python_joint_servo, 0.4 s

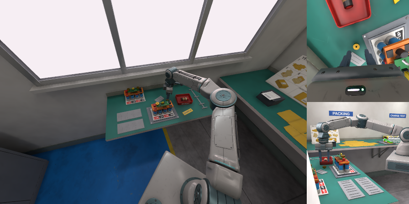R joints -8 73 72 68 -66 80 -47, 559 408 65, -1 1 -100, -88 -47 1, 42. Torso joints 486. Base. Head 32 50. Camera -11 192 693, 55 34 -76, 53 -85 0
arm.servo_j([-0.142, 1.278, 1.252, 1.187, -1.158, 1.395, -0.817])
arm.gripper.move(0.042)
torso.move(0.486)
base.move(0.000, 0.000, 0.000)
head.move(0.562, 0.869)

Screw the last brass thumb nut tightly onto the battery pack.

arm.servo_j([-0.146, 1.313, 1.245, 1.169, -1.190, 1.377, -0.926])
